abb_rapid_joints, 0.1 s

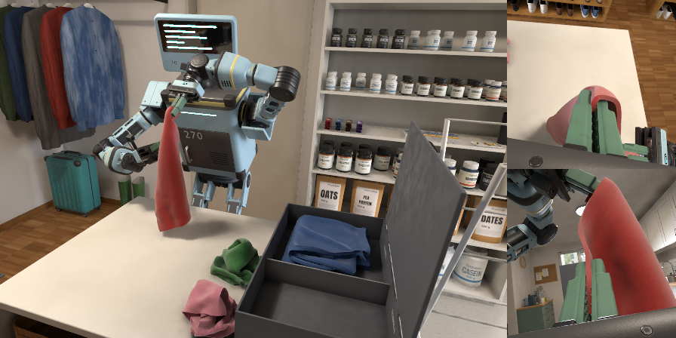R joints 62 39 -61 116 25 28 -147, 423 -6 1123, 15 82 55, 98 -18 1, 3. L joints 147 33 -86 120 -99 83 79, 469 67 1248, 71 -17 -68, -22 -98 2, 3. Torso joints 444. Base. Camera 1453 667 1467, -90 -28 -35, -31 95 4
T_ROB_R: MoveAbsJ [61.7,39.1,-61.0,116.4,25.2,28.4,-146.6], vmax, fine, tool0;
T_ROB_R: g_MoveTo 3.0;
T_ROB_L: MoveAbsJ [146.6,32.9,-85.9,120.1,-99.3,82.9,78.8], vmax, fine, tool0;
T_ROB_L: g_MoveTo 2.8;
Set_torso [443.5];
Set_base [0.0,0.0,0.0];

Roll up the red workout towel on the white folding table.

T_ROB_R: MoveAbsJ [64.7,42.5,-61.4,117.3,25.6,26.0,-143.5], vmax, fine, tool0;
T_ROB_R: g_MoveTo 0.0;
T_ROB_L: MoveAbsJ [144.8,35.7,-85.5,120.4,-100.2,78.2,72.7], vmax, fine, tool0;
T_ROB_L: g_MoveTo 0.0;
Set_base [0.0,-0.1,0.0];
